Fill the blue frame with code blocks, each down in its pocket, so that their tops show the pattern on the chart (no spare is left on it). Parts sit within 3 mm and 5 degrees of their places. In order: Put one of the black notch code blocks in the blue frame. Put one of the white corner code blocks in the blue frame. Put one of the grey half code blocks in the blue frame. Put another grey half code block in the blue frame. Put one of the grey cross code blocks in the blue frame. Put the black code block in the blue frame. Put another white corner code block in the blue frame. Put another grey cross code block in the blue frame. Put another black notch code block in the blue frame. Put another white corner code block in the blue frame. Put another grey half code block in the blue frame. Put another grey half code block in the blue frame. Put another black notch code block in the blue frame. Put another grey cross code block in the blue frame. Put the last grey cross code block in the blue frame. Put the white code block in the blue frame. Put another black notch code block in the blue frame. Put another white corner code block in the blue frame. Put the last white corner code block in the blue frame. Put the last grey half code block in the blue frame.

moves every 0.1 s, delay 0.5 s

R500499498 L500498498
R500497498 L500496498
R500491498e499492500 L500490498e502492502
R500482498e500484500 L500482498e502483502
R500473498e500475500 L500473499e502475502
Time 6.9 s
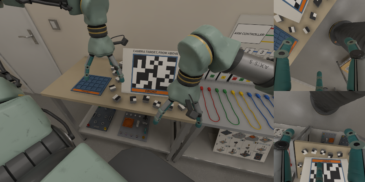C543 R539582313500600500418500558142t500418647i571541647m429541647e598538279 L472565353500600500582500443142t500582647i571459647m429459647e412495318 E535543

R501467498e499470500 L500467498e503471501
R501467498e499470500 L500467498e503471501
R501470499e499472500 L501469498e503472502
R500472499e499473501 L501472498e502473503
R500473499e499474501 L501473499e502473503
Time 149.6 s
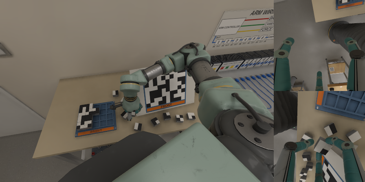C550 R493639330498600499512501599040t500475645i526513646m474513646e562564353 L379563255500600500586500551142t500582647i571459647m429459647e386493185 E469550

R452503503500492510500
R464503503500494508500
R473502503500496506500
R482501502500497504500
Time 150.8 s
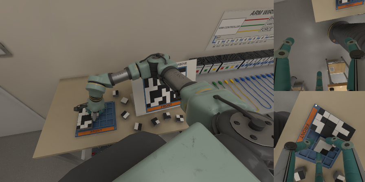C550 R444643331471596492484503599040t500475645i526513646m474513646e529573350 L379563255500600500586500551142t500582647i571459647m429459647e386493185 E469550

hold
R503499499
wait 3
R502504500
R502511499500499500500
R502516499
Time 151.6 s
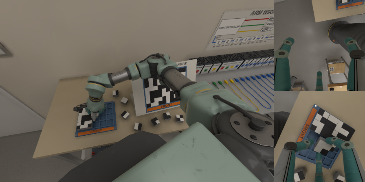C550 R444643331471595492484503599040t500475645i526513646m474513646e529573350 L379563255500600500586500551142t500582647i571459647m429459647e386493185 E469550

R501517500
R500514501
R499512501
R499507500
R500504500
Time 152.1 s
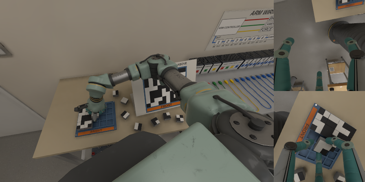C550 R445645331471596492484503599040t500475645i526513646m474513646e529574349 L379563255500600500586500551142t500582647i571459647m429459647e386493185 E469550

R501502500
R502502500
R503502499
hold
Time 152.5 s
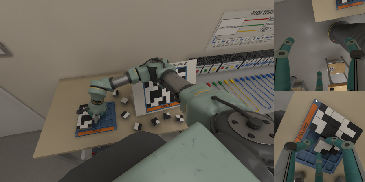C550 R444650331472596492484503599040t500475645i526513646m474513646e529578348 L379563255500600500586500551142t500582647i571459647m429459647e386493185 E469550

Rt500498500i496500499m504500499
R502499498t500494501i500503500m500502500
Rt500488502i506506501m494506501
Rt500490501i507506501m493506501
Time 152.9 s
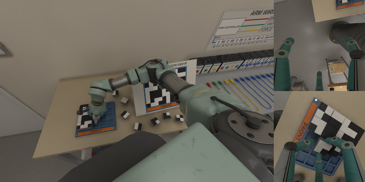C550 R444652331471596492484503599040t500475645i526513646m474513646e528579348 L379563255500600500586500551142t500582647i571459647m429459647e386493185 E469550

Ri506505500m494505500
Ri503502500m497502500
Rt500499500i501501500m499500500
hold
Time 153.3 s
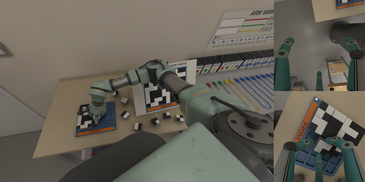C550 R444653331471595492484503599042t500472645i527513646m474514646e529579348 L379563255500600500586500551142t500582647i571459647m429459647e386493185 E469550

hold
R501494500
R501489500
R501484500
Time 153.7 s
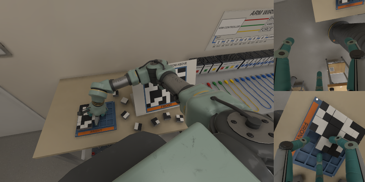C550 R444653331471596492484503599060t500462647i533519647m467519647e529579348 L379563255500600500586500551142t500582647i571459647m429459647e386493185 E469550

R503482499501500500500
R509482500502497499500
R517483501503493498500
R528486502504488496500
R538489504506483494500
R549493504507478492500e523480509
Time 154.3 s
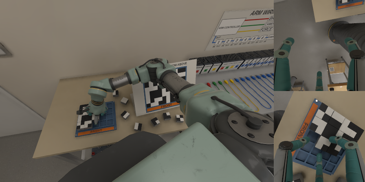C550 R444650331471596492484503599060t500462647i533519647m467519647e529577348 L379563255500600500586500551142t500582647i571459647m429459647e386493185 E469550

R556496506508474491500
R559500506507473490500
R558503506506473490500
R552505505505476491500
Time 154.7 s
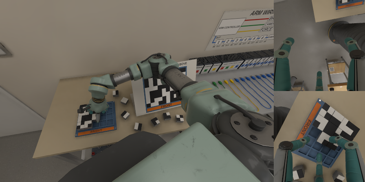C550 R449645331474596494477500597060t500462647i533519647m467519647e532572351 L379563255500600500586500551142t500582647i571459647m429459647e386493185 E469550

R545506504504479492500
R536506503503483493500
R528506502502487494500
R520504502501491496500
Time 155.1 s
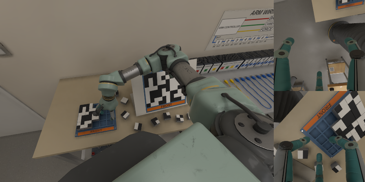C550 R467643333485599497450495586060t500462647i533519647m467519647e541564354 L379562255500600500586500551142t500582647i571459647m429459647e386493185 E469550

R513502501501494497500
R508501500
hold
R503500499
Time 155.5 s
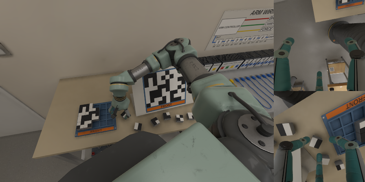C550 R483645335495600499428497570060t500462647i533519647m467519647e548559355 L379562255500600500586500551142t500582647i571459647m429459647e386493185 E469550

hold
hold
hold
R501505499
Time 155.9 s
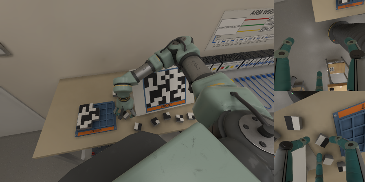C550 R489647336500600500422499563060t500462647i533519647m467519647e550558355 L379562255500600500586500551142t500582647i571459647m429459647e386493185 E469550

R501512499
R501517499
R501518500
R501515500t500504499i495497499m505497499
R501512499t500503500i497498500m503498500
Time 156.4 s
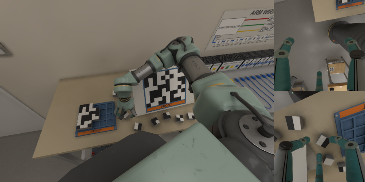C550 R489647335500600500422500563060t500462647i533519647m467519647e550558355 L379562255500600500586500551142t500582647i571459647m429459647e386493185 E469550

R501507499t500501500i499499500m501500500
Rt500503499i496498499m504498499
R500501500t500503500i497499500m503499500
Rt500504500i496498500m504498500
